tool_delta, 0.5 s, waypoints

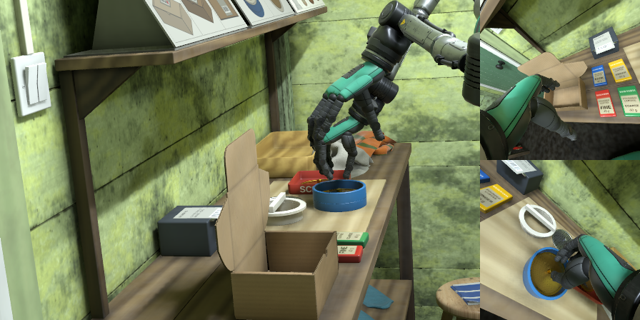R 186 447 1801, -2 100 0, -98 -2 20, 23, tips 15 26 124, 21 61 125, 4 66 125, -13 63 122, -28 63 110. L 167 283 1395, 0 100 0, 99 0 14, 96, tips 15 12 123, 21 -106 124, 4 -106 125, -13 -107 122, -28 -104 102. Camera 532, -2 21 98, 100 8 0

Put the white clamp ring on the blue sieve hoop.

R594627508501499518506t500499500i500508500m500503500r500506499l501508499 L500500501
